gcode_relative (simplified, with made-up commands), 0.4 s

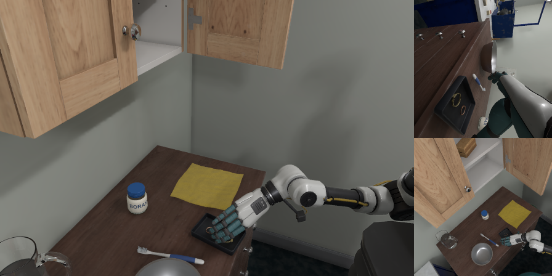R 426 -280 892, 67 -29 -68, 42 91 3, 96, tips 15 -34 109, 21 126 110, 4 127 112, -13 127 108, -30 121 88. Camera 441 376 1551, 8 -86 -50, -99 -11 4

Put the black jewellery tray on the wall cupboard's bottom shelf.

G91 G1 X3.1 Y-0.3 Z-35.6
M100 (thumb) 0.3 4.2 2.1
M100 (index) -0.1 -4.2 1.3
M100 (middle) 0.0 -2.1 0.4
M100 (little) -0.5 0.0 -0.7
